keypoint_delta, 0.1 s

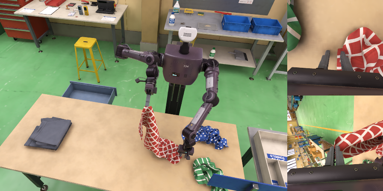R 32 892 786, -16 58 -80, 11 82 57, 3. L 321 1404 710, -6 100 1, -98 -6 19, 28. Base. Camera 2217, 1 72 70, 100 -1 0

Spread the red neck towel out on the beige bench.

R500500499499497498500504503 L498504501504500500495499501 B500500500
